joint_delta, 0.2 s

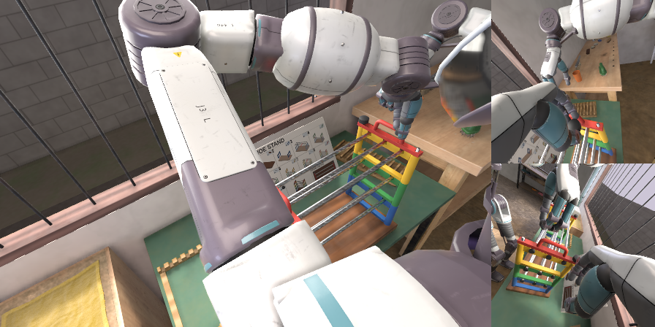R joints 86 74 -64 98 119 -83 -63, 588 -418 433, 0 -1 -100, 7 100 -1, 38, tips 21 29 153, 34 87 155, 9 88 154. L joints 127 9 -100 120 71 -55 85, 433 -284 469, -10 -11 -99, -75 66 0, 24, tips 22 -37 153, 34 -81 154, 9 -81 154. Torso joints 542. Base. Camera 12 254 918, 73 -16 -67, -32 -94 -13

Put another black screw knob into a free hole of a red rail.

R501500501500500500500499t500500500i500500500m500500500 L503446510484491479549485t501490497i499505499m500505498 B500500500
